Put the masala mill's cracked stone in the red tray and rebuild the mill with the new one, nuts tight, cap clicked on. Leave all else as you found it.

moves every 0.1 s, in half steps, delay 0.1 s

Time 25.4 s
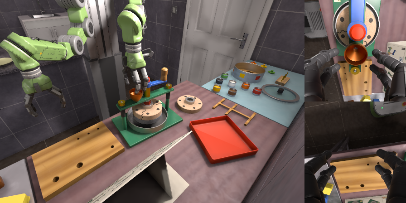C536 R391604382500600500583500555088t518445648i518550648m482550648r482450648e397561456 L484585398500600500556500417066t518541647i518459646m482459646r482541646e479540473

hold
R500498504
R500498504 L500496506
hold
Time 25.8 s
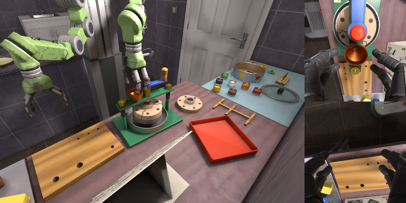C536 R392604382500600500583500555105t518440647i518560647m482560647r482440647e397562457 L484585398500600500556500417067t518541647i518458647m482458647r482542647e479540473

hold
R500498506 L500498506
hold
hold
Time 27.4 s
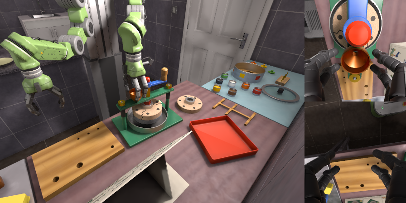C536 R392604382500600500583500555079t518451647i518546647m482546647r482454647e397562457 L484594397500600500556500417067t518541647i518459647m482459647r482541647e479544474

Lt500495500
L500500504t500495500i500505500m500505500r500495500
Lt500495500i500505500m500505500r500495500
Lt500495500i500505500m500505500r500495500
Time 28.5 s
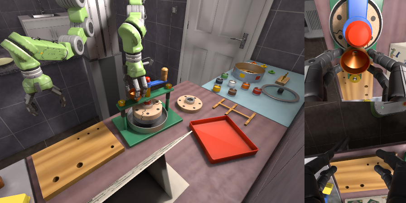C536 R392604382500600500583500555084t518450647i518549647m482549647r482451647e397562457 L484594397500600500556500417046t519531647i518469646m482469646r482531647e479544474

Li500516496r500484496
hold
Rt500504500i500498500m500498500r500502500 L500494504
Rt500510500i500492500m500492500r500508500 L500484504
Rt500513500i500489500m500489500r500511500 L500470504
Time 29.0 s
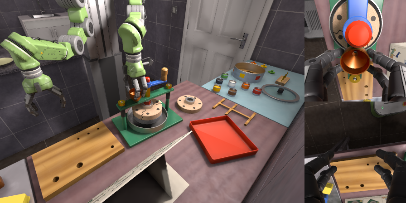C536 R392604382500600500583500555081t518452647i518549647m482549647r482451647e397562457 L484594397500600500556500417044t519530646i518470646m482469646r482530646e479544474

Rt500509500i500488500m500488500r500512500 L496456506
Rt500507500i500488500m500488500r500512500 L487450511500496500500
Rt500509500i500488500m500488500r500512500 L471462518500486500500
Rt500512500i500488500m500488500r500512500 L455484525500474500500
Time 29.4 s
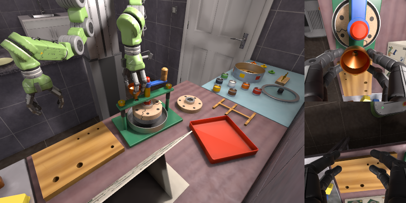C536 R392604382500600500583500555055t518464647i518535647m482535647r482465647e397562457 L482585398500600499558499419044t519530646i518470646m482469646r482530646e477542474

Rt500512500i500489500m500489500r500511500 L444514528500460500500
Rt500505499i500492498m500492498r500508498 L438538528500446500500
Rt500515495i500477492m500477492r500523492 L440558528500432500500
Rt500502499i500497499m500497499r500503499 L439570526500422500500
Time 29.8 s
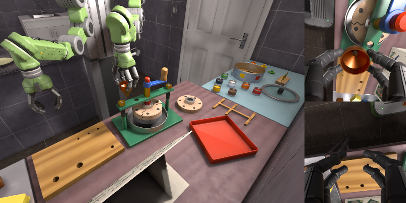C536 R392604382500600500583500555030t518476646i518522646m482522646r482478646e397562457 L469590403501600499582499443044t519530646i518470646m482469646r482530646e471551479

Rt500510497i500487496m500487496r500513496 L443576524500420502500
Rt500495503i500509504m500509504r500491504 L449574517500422502500
L462570508500434502500
L476564500498448500500
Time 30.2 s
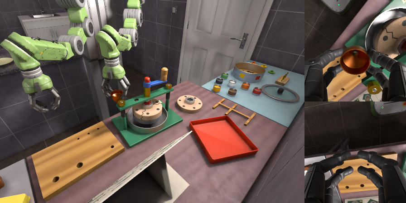C536 R392604382500600500583500555016t518482645i518515645m482515645r482485645e397562457 L457607407501600500600499497044t519530646i518470646m482469646r482530646e466559482

L487566491498458500500
Ri500502500m500502500 L495570486498466500500
Rr500499500 L499556492498480502500
L502536498
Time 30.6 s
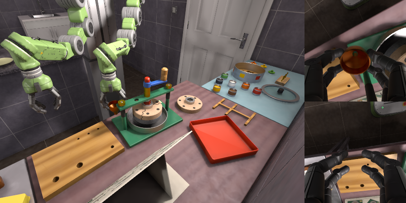C536 R392604382500600500583500555027t518479647i518521647m482521647r482479647e397562457 L455622404501600500597499526044t519530646i518470646m482469646r482530646e465558481

L502522502498500500500
L502516504
hold
L500498504
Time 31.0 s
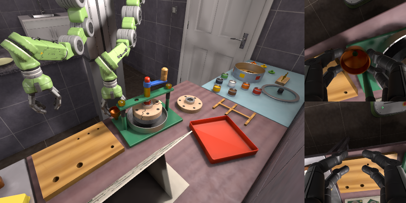C536 R392604382500600500583500555027t518478647i518522646m482522646r482478647e397562457 L455627404500600500596500527044t519530646i518470646m482469646r482530646e465558481

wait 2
Lt500492498i500512497m500512497r500488497
Lt500497499i500504499m500504499r500496499
L500496504t500501500i500499500m500499500r500501500
Lt500501500i500499500m500499500r500501500
Lt500502500i500498500m500498500r500502500
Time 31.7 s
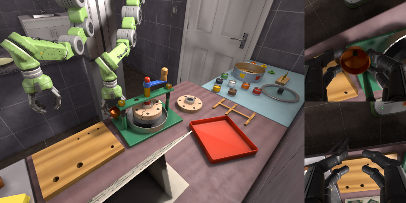C536 R392604382500600500583500555027t518478647i518522646m482522646r482478647e397562457 L455627404500600499596500526047t519531646i518468646m482468646r482532646e465559481

L500496502t500502500i500498500m500498500r500502500
L500484504t500506500i500494500m500494500r500506500
L500474504t500509500i500491500m500492500r500509500
L500472504i500493500r500507500
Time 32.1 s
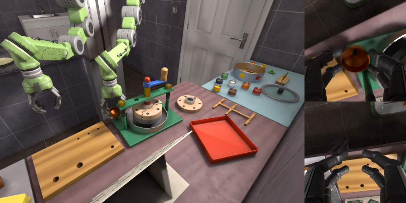C536 R392604382500600500583500555027t518478647i518522646m482522646r482478647e397562457 L455624404500600499596500526058t519537646i518463646m482463646r482537646e465559481

L500476504t499504500
L500482504
hold
hold
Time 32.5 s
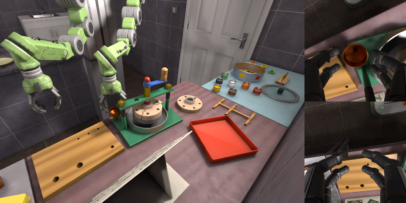C536 R392604382500600500583500555027t518478647i518522646m482522646r482478647e397562457 L455621404500600499596500526066t518541646i518459646m482459646r482541646e465559481

hold
L504476506t500494500i500506500m500506500r500494500
L508448507500498500500t500489500i500511500m500511500r500489500
L519422511500492498500t500488500i500512500m500512500r500488500
L529408516502488496500t500499500i500502500m500502500r500498500
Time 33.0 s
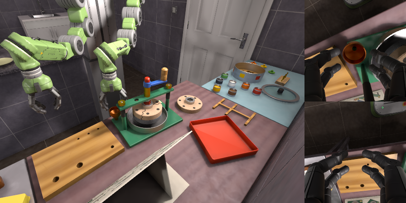C536 R392604382500600500583500555027t518478647i518522646m482522646r482478647e397562457 L456614404501600499596500528052t518534647i518466646m482466646r482534647e466559482

L539400518504486494500t500495499i500508499m500508499r500492499
L547400515504482494500t500496500i500504500m500504500r500496500
L551404513504480494500t500495499i500505499m500505499r500494499
L555408513506480494500t500500501i500501501m500501501r500499501
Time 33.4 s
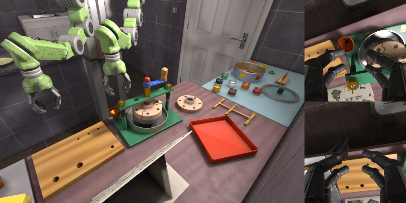C536 R392604382500600500583500555027t518478647i518522646m482522646r482478647e397562457 L465593407504600500592496539039t518528646i518473646m482473646r482527646e469553480

L555420513506482494500t500498500i500503500m500503500r500497500
L555434509504486494500t500494499i500509498m500509498r500492498
L556452504504488496500t500499500i500499500m500499500r500501500
L560464500504488496500i500497501m500497501r500503501
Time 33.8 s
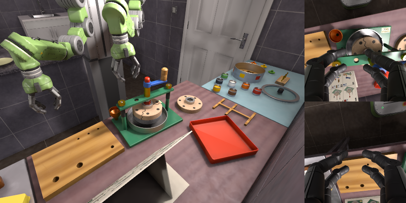C536 R392604382500600500583500555027t518478647i518522646m482522646r482478647e397562457 L477578408508600504587491549030t518524646i518478645m482478645r482522645e474539479

L566484496504490496500
L570498492502492498500
L562510490500494498500
L550514491
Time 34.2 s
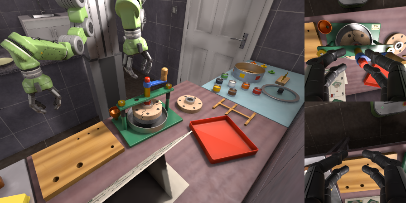C536 R392604382500600500583500555027t518478647i518522646m482522646r482478647e397562457 L491575407509599507583488555037t518526646i518473647m482473647r482527647e480536476

L528510498
L508502503
hold
Le500456506
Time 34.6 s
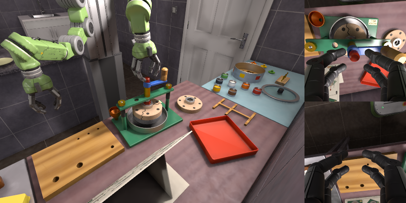C536 R392604382500600500583500555027t518478647i518522646m482522646r482478647e397562457 L496577405510599507582488556037t518526646i518473647m482473647r482527647e482537475

Le500456506
Le500456506
R502498502 Le500456506
Le500456506
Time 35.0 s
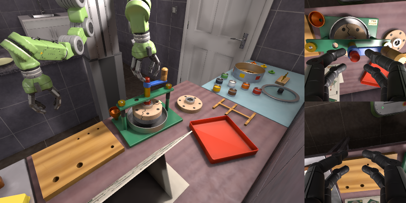C536 R392604382500600500583500555027t518478647i518522646m482522646r482478647e397562457 L496577405510599507582488556037t518526646i518473647m482473647r482527647e482537475

Le500456506
Le500456506
Le500456506
hold
L500506504500498500500
L500518504
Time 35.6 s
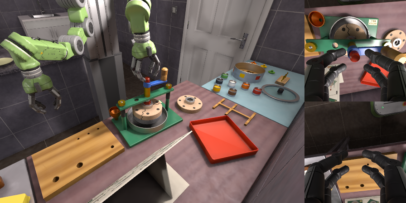C536 R392604382500600500583500555027t518478647i518522646m482522646r482478647e397562457 L496577405510599507582488556037t518526646i518473647m482473647r482527647e482538475

L500526504500498502500e502510500
L500530504e502506504
L500528504e500508502
L500522504e500512500
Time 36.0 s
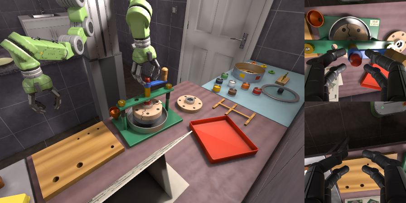C536 R392604382500600500583500555027t518478647i518522646m482522646r482478647e397561457 L496583405509599507581488557037t518526646i518473647m482473647r482527647e482540476

L500512504e500508498
hold
hold
L500500506t500498500i500504500m500503500r500497500
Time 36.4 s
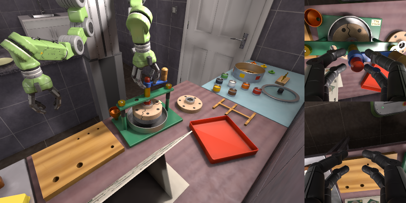C536 R392604382500600500583500555027t518478647i518522646m482522646r482478647e397561457 L496586405509599507581488557037t518526646i518473647m482473647r482527647e482541476

Lt500492500i500509500m500509500r500491500
L500500504t500488500i500513500m500513500r500487500
Lt500488500i500513500m500513500r500487500
Lt500498499i500505498m500505498r500495498
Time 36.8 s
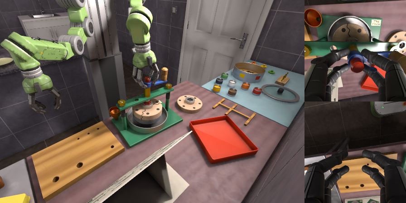C536 R392604382500600500583500555027t518478647i518522646m482522646r482478647e397561457 L496586405509599507582488557019t518517647i518483647m482482647r482518647e482542476

Lt500494496i500512494m500511494r500489494
Lt500488493i500519489m500518490r500482490
Lt500486494i500520491m500519492r500480491
Li500518492m500517493r500482492
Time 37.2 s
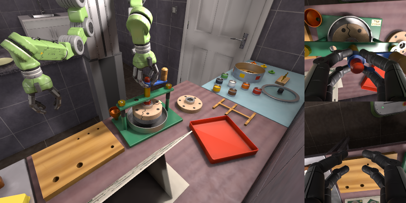C536 R392604382500600500583500555027t518478647i518522646m482522646r482478647e397561457 L496587405509599507582488557012t518515645i518487645m482487645r482514645e482542476

Lm500516493
hold
Lm500517492
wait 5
L500494506
L500492506
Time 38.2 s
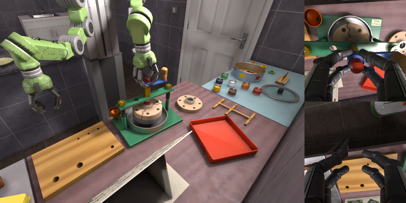C536 R392604382500600500583500555027t518478647i518522646m482522646r482478647e397561457 L496587405509599507582489557012t519514645i518487645m482487645r482513645e482542476

hold
hold
hold
L498488504
L498480504
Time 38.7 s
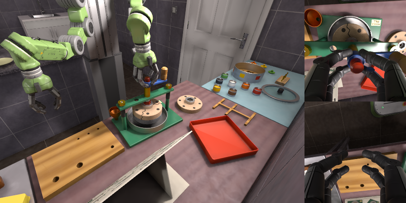C536 R392604382500600500583500555027t518478647i518522646m482522646r482478647e397561457 L496586405509599507582489557012t519514645i518487645m482487645r482513645e482541476

L500478504
L500480504t500488495i500520491m500518492r500482492
L500476504t500486493i500524488m500521489r500479490
L498480506t500484492i500526486m500524487r500476488
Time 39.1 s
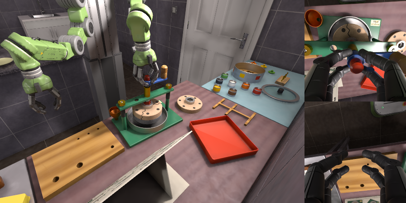C536 R392604382500600500583500555027t518478647i518522646m482522646r482478647e397561457 L496583405509599507581489557011t519514645i518487645m482487645r482513645e482539476

R500498504 L498486506t499489495i500519491m500516492r500483492
L500488506t499488495i500520490m500518492r500482492
L500492504t499489496i500519491m500516493r500484493
Re500502496 L500494504t500487494i500522489m500520491r500481491e500488498
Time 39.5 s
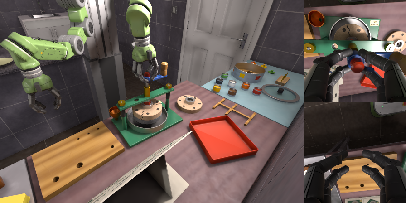C536 R392604382500600500583500555027t518478647i518522646m482522646r482478647e397561457 L496580405509599507582489557011t518514645i518487645m482487645r482513645e482538476

Lt500484492i500524487m500522488r500477488e500492496
L500496506500500498500t500482491i500527485m500525487r500475487
hold
Lt499483492
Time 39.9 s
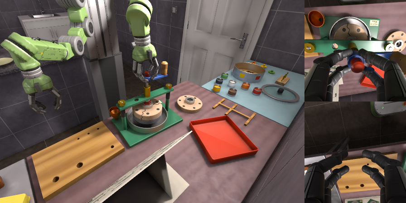C536 R392604382500600500583500555027t518478647i518522646m482522646r482478647e397562457 L496580405509599507582488557011t519513645i518487645m482488645r482513645e482537476

hold
Lm501525487r501475487
L500498504
L500500504
hold
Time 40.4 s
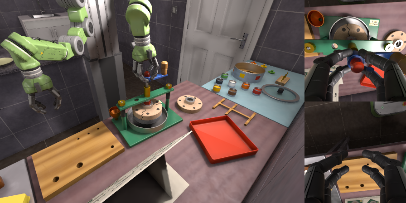C536 R392604382500600500583500555027t518478647i518522646m482522646r482478647e397562457 L496580405510599507582488557010t519513645i518487645m482488645r482512645e482537476

hold
hold
L500482504502500500500t499487494i501522489m501520490r501481491
L500468506t499490496i501518492m501516493r501485494
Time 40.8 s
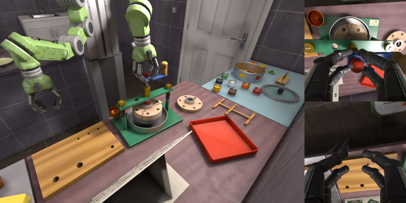C536 R392604382500600500583500555027t518478647i518522646m482522646r482478647e397562457 L496579405509599507582488557011t519513645i518487645m482487645r482512645e482536475

L503456510t499493497i501515493m501512495r501488495
L507454520502500498500t500494497i501513494m501510496r501490496
L519464543t500494497i501511495m501508496r501491496
L528484564t500495498i501509496m501507497r501492497
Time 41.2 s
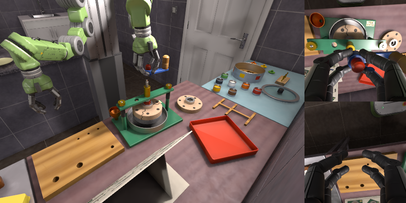C536 R392604382500600500583500555027t518478647i518522646m482522646r482478647e397562457 L498571409510599508581487557012t519515645i518487645m482487645r482514646e483531478

L535510574i501508497m501506498r501492497
L535532576t499495498i501508497m501505498r501493497
L533556574i501507497m501505498r501493497
L535570572t499495498i501507497m501504498r501493497
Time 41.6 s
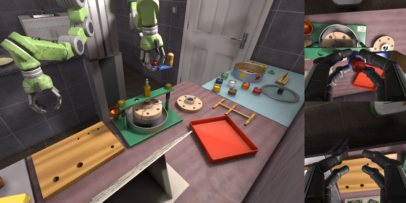C536 R392604382500600500583500555027t518478647i518522646m482522646r482478647e397562457 L504576422510599507581488557013t519515645i518487645m482487645r482514646e485536489

L532578568502502500500i501507497m501504498r501493497
L530580566i501507498m501504499r501494498
L530582564i501507498m501504499r501494498
L528582562t500496498i501507498m501504499r501494498
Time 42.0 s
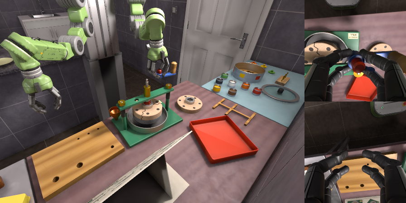C536 R392604382500600500583500555027t518478647i518522646m482522646r482478647e397562456 L512595438510599508582488556013t518515645i518486645m482486645r482514646e486556505

L528582562i501507498m501504499r501494498
L530582562i501506498m501504499r501494498
L530582564i501506498m501504499r501494498
L530582564i501506498m501504499r501494498
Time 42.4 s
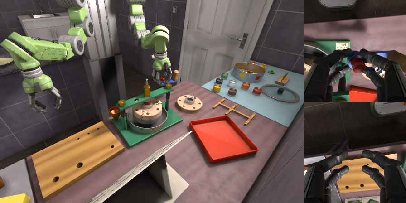C536 R392604382500600500583500555027t518478647i518522646m482522646r482478647e397562456 L518614451510599508582488556013t519515645i518486645m482487645r482515646e486570517

L528580564i501506498m501504499r501493498
L528578562502502498500i501506498m501504499r501493498
L526578557i501506498m501504499r501493497
L521574547i501506498m501503499r501493497
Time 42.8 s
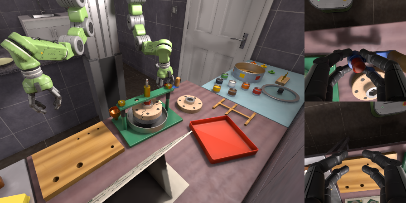C536 R392604382500600500583500555027t518478647i518522646m482522646r482478647e397562456 L524631464510599509582487555013t519515645i518486645m482487645r482514646e485579528

L514556529i501506498m501503499r501493497
L505536512i501506498m501504499r501494497
L500522502i501506498m501504499r501493497
L498516502i501506497m501504498r501494497
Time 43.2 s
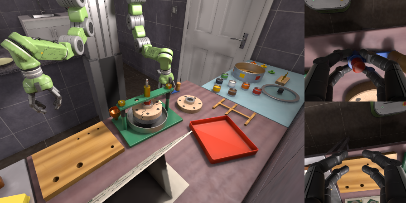C536 R392604382500600500583500555027t518478647i518522646m482522646r482478647e397562456 L526641467510599509582487555013t519515645i518486645m482487646r482514646e484582530

L498508502i501506498m502504499r501494498
Li502507497m502504498r502494498
Li502507497m502504498r502494498
Li502507497m502504498r502494498
Li502507498m502504499r502494498
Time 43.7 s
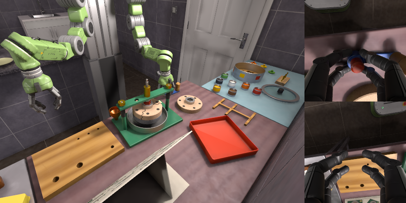C536 R392604382500600500583500555027t518478647i518522646m482522646r482478647e397562456 L526642467511599509582486555013t519515645i518486645m482486645r482514645e484583531

L500498502498500502500i502507498m502504499r502494498
Lt500503500i500498500r500496499
L500500504500500500500t500503499
Lm500505498
Lt500503499i500498499
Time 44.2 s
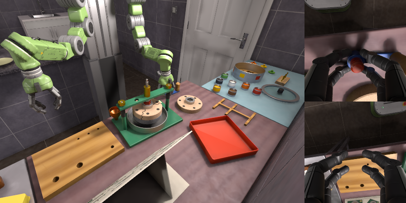C536 R392604382500600500583500555027t518478647i518522646m482522646r482478647e397562456 L526642467510599508582487555017t519517644i518484646m482486645r482514645e484583531

Lt500504500
Lt500506501
L500498502t500506501i500498499
hold
